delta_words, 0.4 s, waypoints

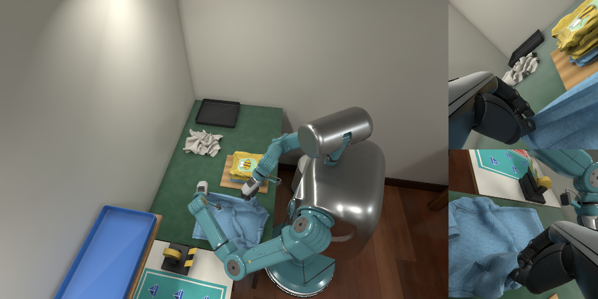R 72 1076 556, 9 100 5, -89 10 -45, 0, tips 15 42 122, 21 55 125, 4 52 123. L -156 1125 613, -2 96 27, 7 27 -96, 0, tips 16 -41 123, 22 -55 125, 4 -55 124. Base. Camera 1195, -4 78 62, 100 5 0

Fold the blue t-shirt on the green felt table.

R left 6 down 13 near 38 tipaway 1 ccw 7 tipright 3t502514494i499488495m500498499 L left 3 down 8 near 17 tipaway 4t501485494i498510496m500502499 B500500500
